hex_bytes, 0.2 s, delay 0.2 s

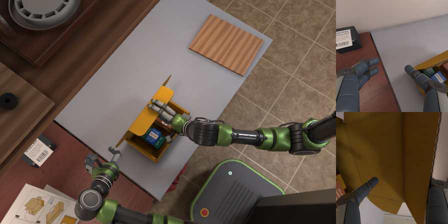R -46 1047 358, -82 15 56, -12 -99 8, 64, tips 0 -38 146, 12 42 146, -12 42 146. L -240 1067 191, -31 69 66, 90 -1 44, 55, tips 0 37 145, 12 -36 147, -12 -36 146. Base. Camera 1994, 0 95 31, 100 0 0

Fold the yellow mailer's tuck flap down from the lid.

8057F47F58008008009578008008008007D67FF8007CB7FE7FF8027FA8008008008F1800800800800800800800800800800800800
